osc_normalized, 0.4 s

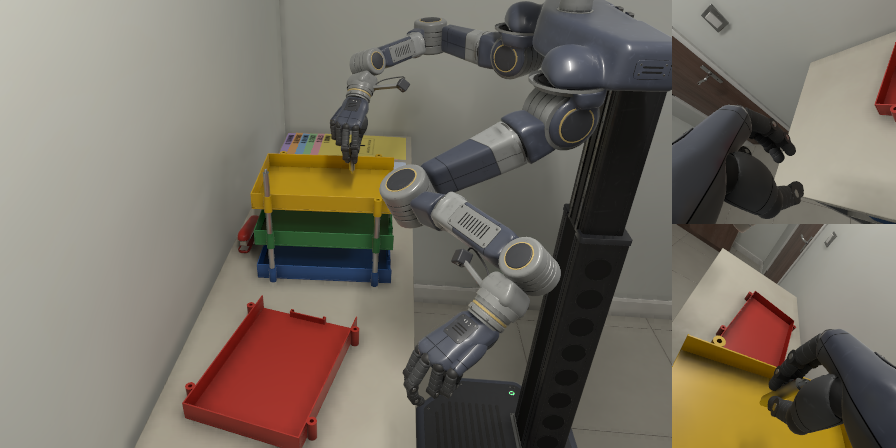R 468 -34 313, 4 16 -99, 25 95 17, 5, tips 16 36 124, 24 54 125, 7 58 125, -10 43 56, -22 41 51. L 304 599 222, 14 10 -98, -81 -57 -17, 28, tips 15 -25 125, 24 -68 126, 7 -69 125, -10 -41 66, -22 -39 60. Base. Camera 383 1202 868, 9 -85 -52, -99 -10 0

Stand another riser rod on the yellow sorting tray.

[-0.333, 0.430, 0.012, -0.009, 0.004, 0.275, 1.00, 0.000, 0.000, 0.000, 0.000, 0.000, 0.000, 0.000, 0.000, 0.000, 0.000, 0.000, 0.000, 0.000, 0.000, 0.000, 0.000, 0.002, -0.001, 0.000, 0.000, 0.000, 0.43, 0.000, 0.000, 0.000, 0.000, 0.000, 0.000, 0.000, 0.000, 0.000, 0.000, 0.000, 0.000, 0.000, 0.000, 0.000, 0.000, 0.000, 0.000]
